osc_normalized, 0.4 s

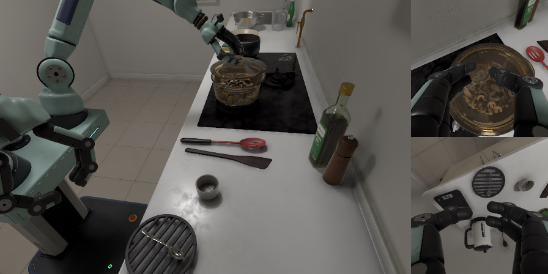R 509 -289 272, 37 -6 -93, 42 90 11, 24, tips 0 -24 159, 15 23 160, -15 23 161. L 735 450 233, 74 -8 -66, -27 -94 -19, 29, tips 0 31 176, 15 -15 179, -15 -26 178. Camera 807 -479 581, -18 74 -64, 98 19 -6

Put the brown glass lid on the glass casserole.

[0.000, 0.000, 0.000, 0.000, 0.000, 0.000, 0.68, 0.000, 0.000, 0.000, 0.000, 0.000, 0.000, 0.000, 0.000, 0.000, 0.005, 0.003, -0.081, 0.000, 0.000, 0.000, 0.81, 0.000, 0.000, 0.000, 0.000, 0.000, 0.000, 0.000, 0.000, 0.000]
